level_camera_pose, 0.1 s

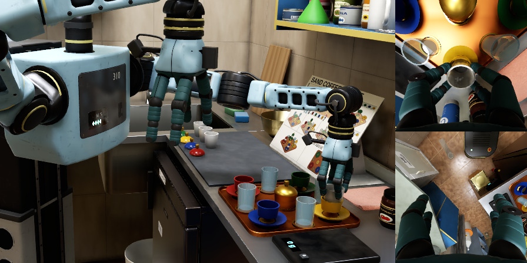R -19 191 731, 0 100 0, 37 0 93, 112, tips 19 -66 131, 19 66 131, -19 66 131, -19 -66 131. L 349 444 1116, 0 100 0, 54 0 84, 32, tips 19 24 131, 19 -25 131, -19 -24 131, -19 23 131. Base. Camera 526, 1 27 96, 100 -3 0
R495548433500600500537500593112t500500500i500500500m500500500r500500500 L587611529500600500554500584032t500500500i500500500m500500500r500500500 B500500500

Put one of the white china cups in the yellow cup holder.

L587612529500600500554500584017t500494499i500508498m500508498r500492498
